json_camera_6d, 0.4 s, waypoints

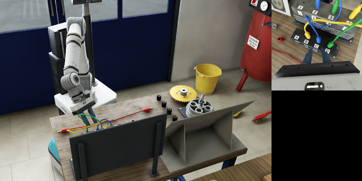R -212 156 1379, 41 89 19, -63 43 -64, 31. Base. Camera 1030, 3 -81 -59
{"arm": {"position": [-0.212, 0.156, 1.379], "rotation": [0.655, -0.145, -0.742, -0.632, 0.433, -0.643], "gripper": 0.031}, "base": [0.000, 0.000, 0.000]}

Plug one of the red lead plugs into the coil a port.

{"arm": {"position": [-0.250, 0.115, 1.400], "rotation": [0.876, 0.101, -0.472, -0.453, 0.510, -0.732], "gripper": 0.031}, "base": [0.000, 0.000, 0.000]}
